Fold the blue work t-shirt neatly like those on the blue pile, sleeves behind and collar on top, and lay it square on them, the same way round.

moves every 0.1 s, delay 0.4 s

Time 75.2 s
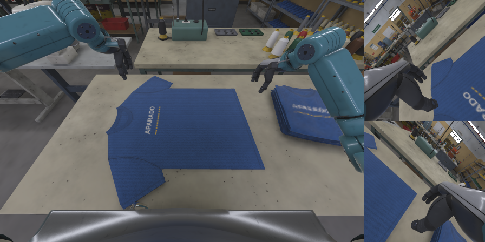C554 R583584362500600499500501600060t515509624i521584626m504584625e612566278 L442572367500600500500500400060t515491625i521415626m504416625e392531289 E500554

R497529515 L482539512
R497530514 L484541511
R497531514 L485541510
R498528512 L487537509
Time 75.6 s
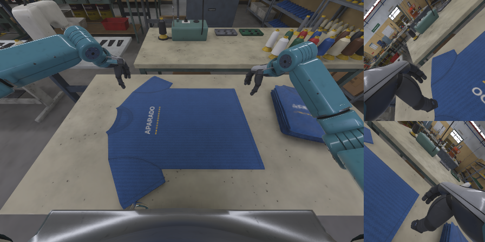C554 R582595370500600500500500600060t515509624i521584626m504584625e606569281 L434588373500600500500500400060t515491625i521415626m504416625e391538289 E500554

R498524509 L490531507
R499518506 L493523505
R499513504 L495517504
R499507502 L497509502
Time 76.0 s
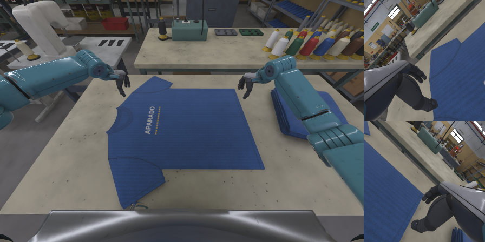C554 R581608376500600499500501600060t515509624i521584626m504584625e601572284 L427605378500600500500500400060t515491625i521415626m504416625e393545289 E500554

hold
hold
hold
R500503500 L501503500
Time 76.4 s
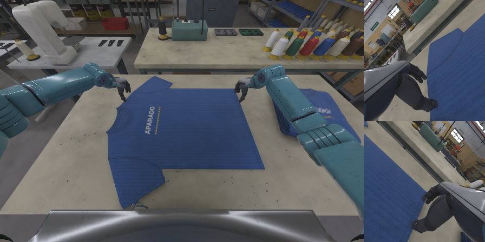C554 R580616380500600500500500600060t515509624i521584626m504584625e597574285 L423616380500600500500500400060t515491625i521415626m504416625e396551290 E500554

R500506499 L502506499e501499501
R500507499 L502507498
R500507499500501500500 L502506499
R499508498 L502507498500501500500
